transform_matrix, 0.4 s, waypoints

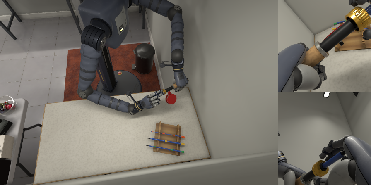R 482 -286 244, 68 71 16, 15 -35 92, 38, tips 15 20 125, 24 73 125, 6 73 125, -10 40 66, -22 39 59. L 559 -200 175, -1 -16 -99, -68 72 -11, 0, tips 14 -61 112, 21 -41 67, 4 -39 65, -11 -35 63, -20 -30 57. Base. Camera 495 -699 1032, -15 42 -90, 93 36 2
right matrix: -0.714 0.154 0.683 0.482 0.607 -0.349 0.714 -0.286 0.348 0.924 0.156 0.244; gripper: 0.038; thumb: 0.015 0.020 0.125; index: 0.024 0.073 0.125; middle: 0.006 0.073 0.125; ring: -0.010 0.040 0.066; little: -0.022 0.039 0.059
left matrix: -0.731 -0.682 -0.011 0.559 -0.672 0.723 -0.160 -0.200 0.117 -0.110 -0.987 0.175; gripper: 0.000; thumb: 0.014 -0.061 0.112; index: 0.021 -0.041 0.067; middle: 0.004 -0.039 0.065; ring: -0.011 -0.035 0.063; little: -0.020 -0.030 0.057
base: 0.000 0.000 0.000

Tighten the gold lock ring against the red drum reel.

right matrix: -0.776 -0.163 0.609 0.483 0.627 -0.093 0.773 -0.286 -0.069 0.982 0.175 0.245; index: 0.024 0.074 0.126; little: -0.021 0.039 0.059
left matrix: -0.750 -0.601 0.275 0.575 -0.659 0.651 -0.376 -0.217 0.047 -0.464 -0.885 0.180; thumb: 0.016 -0.074 0.102; index: 0.021 -0.044 0.064; middle: 0.004 -0.041 0.059; ring: -0.011 -0.038 0.059; little: -0.018 -0.030 0.054
